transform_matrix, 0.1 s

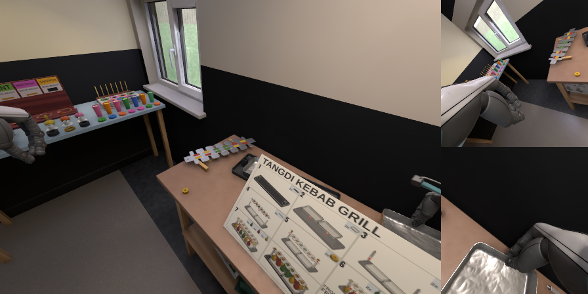R 383 -624 81, -13 18 -97, 53 -82 -22, 0, tips 14 38 125, 21 49 125, 4 54 125. L 491 369 333, 0 0 -100, -100 0 0, 10, tips 15 -35 125, 21 -59 125, 4 -59 125. Base. Head -6 36. Camera 150 -9 572, 80 -8 -59, -10 -99 0
right matrix: 0.837 0.533 -0.126 0.383 0.547 -0.817 0.183 -0.624 -0.005 -0.222 -0.975 0.081; gripper: 0.000; thumb: 0.014 0.038 0.125; index: 0.021 0.049 0.125; middle: 0.004 0.054 0.125
left matrix: -0.001 -1.000 0.000 0.491 -1.000 0.001 -0.002 0.369 0.002 0.000 -1.000 0.333; gripper: 0.010; thumb: 0.015 -0.035 0.125; index: 0.021 -0.059 0.125; middle: 0.004 -0.059 0.125
base: 0.000 0.000 0.000
head: -0.101 0.635

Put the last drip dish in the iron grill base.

right matrix: 0.837 0.532 -0.126 0.383 0.547 -0.817 0.184 -0.624 -0.005 -0.223 -0.975 0.085; thumb: 0.016 0.048 0.121; index: 0.021 0.048 0.124; middle: 0.004 0.052 0.124
left matrix: -0.001 -1.000 0.000 0.490 -1.000 0.001 -0.002 0.370 0.002 0.000 -1.000 0.337
